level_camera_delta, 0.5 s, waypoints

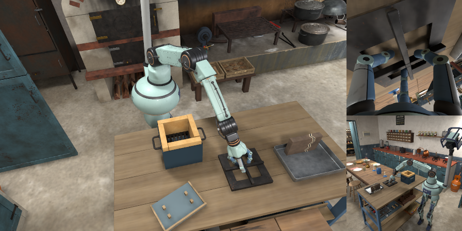R 272 978 626, 34 91 -24, 75 -42 -52, 49, tips 0 -33 146, 28 16 147, -29 16 147. Base. Camera 1006, -6 69 72, 100 8 0

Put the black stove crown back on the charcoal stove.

R501500500500500500489t500505501i495497500m505498500 B500500500
